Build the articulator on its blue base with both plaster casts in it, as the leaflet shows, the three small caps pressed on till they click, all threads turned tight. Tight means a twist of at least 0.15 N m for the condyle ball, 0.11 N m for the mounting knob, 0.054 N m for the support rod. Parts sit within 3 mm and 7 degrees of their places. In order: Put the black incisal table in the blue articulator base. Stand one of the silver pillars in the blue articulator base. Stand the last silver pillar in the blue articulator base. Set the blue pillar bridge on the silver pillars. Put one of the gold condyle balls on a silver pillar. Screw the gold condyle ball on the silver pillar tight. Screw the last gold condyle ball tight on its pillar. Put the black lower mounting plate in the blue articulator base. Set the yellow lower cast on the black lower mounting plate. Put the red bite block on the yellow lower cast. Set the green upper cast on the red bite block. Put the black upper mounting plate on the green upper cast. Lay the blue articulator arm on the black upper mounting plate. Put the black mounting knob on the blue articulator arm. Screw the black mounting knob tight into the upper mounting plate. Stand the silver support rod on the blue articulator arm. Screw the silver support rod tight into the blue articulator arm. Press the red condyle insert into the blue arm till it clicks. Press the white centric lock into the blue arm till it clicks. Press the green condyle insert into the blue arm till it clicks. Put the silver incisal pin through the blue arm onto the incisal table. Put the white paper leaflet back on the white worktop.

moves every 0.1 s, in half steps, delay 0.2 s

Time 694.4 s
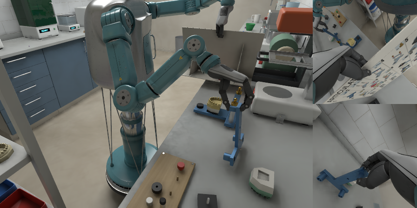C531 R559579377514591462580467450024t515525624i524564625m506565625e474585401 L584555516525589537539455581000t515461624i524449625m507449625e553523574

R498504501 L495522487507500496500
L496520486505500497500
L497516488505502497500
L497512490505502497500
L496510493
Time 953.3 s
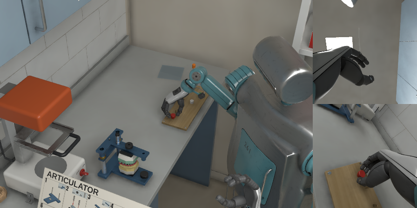C538 R520817635500600500401500488017t515531625i524563625m507563626e597797603 L543716436419447473455584471036t515479624i524428626m506428625e626805453

Rt501509497i499499499m499497498
Rt502517494i499496498m499493497
Rt502520493i499491497m499491496
hold
Ri498490497m500490496
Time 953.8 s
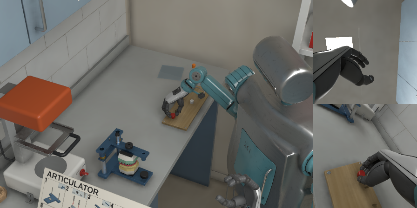C538 R520817635500600500401500488014t515533624i524563625m506562625e597797604 L543716436419447473455584471036t515479624i524428626m506428625e626805453

hold
hold
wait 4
R500488500
R500468500
R492448490500494500500
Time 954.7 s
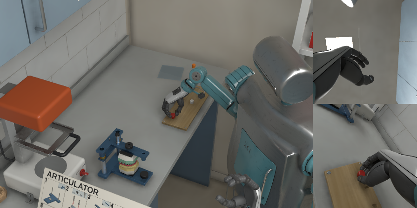C538 R520817635500600500401500488014t515533624i524563625m506562625e596797604 L543716436419447473455584471036t515479624i524428626m506428625e626805453

R479434475500486500500
R462434457499480498500
R447444440500478500500e455482547
R439454431500476500500t500518494e455476550
R437456427500476500500
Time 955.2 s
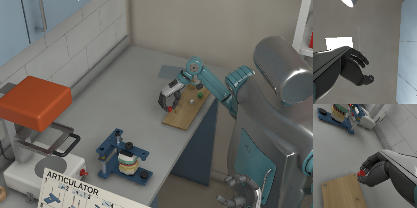C538 R512801626500600500403500475014t515533624i524563625m506562625e589793614 L543716436419447473455584471036t515479624i524428626m506428625e626805453

R437456427498478501500
R437456427498478501500e434464550
R437458427498476501500e432454551
R437458427498476501500
R437456427498478501500
